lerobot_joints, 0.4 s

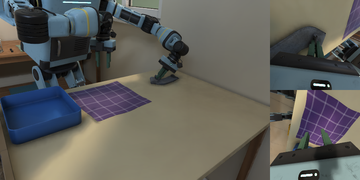R joints 98 22 -88 117 80 -92 -18, 359 -39 949, 0 0 -100, 92 39 0, 40. L joints 84 41 -83 63 107 -87 -27, 493 283 831, -37 -38 -85, -60 -60 53, 5. Torso joints 467. Base. Camera 1020 -676 1246, -53 73 -42, 79 61 5
{"right_j1.pos": 98.1, "right_j2.pos": 22.0, "right_j3.pos": -88.1, "right_j4.pos": 117.2, "right_j5.pos": 80.4, "right_j6.pos": -92.4, "right_j7.pos": -18.0, "right_grip.pos": 37, "left_j1.pos": 84.3, "left_j2.pos": 41.2, "left_j3.pos": -82.7, "left_j4.pos": 63.4, "left_j5.pos": 107.2, "left_j6.pos": -87.5, "left_j7.pos": -26.8, "left_grip.pos": 4, "t1.pos": 466.9, "forward.pos": 0.0, "left.pos": 0.0, "turn_left.pos": 0.0}

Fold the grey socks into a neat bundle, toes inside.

{"right_j1.pos": 98.1, "right_j2.pos": 22.0, "right_j3.pos": -88.1, "right_j4.pos": 117.2, "right_j5.pos": 80.4, "right_j6.pos": -92.3, "right_j7.pos": -18.0, "right_grip.pos": 37, "left_j1.pos": 84.4, "left_j2.pos": 41.4, "left_j3.pos": -82.7, "left_j4.pos": 63.8, "left_j5.pos": 107.2, "left_j6.pos": -87.6, "left_j7.pos": -26.6, "left_grip.pos": 27, "t1.pos": 466.9, "forward.pos": 0.1, "left.pos": 0.2, "turn_left.pos": 0.0}
